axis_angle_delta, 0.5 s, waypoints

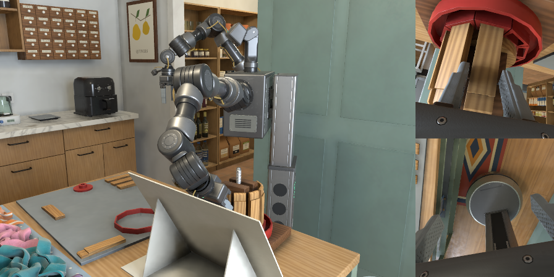R 451 -11 353, 0 0 -100, 0 -100 0, 110. L -7 707 141, -25 -66 -71, 94 -35 0, 39. Base. Camera -241 1639 563, 28 -93 -22, -96 -28 0

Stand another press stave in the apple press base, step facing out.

right position: 0.0 0.0 0.0
left position: 0.8 2.2 2.4
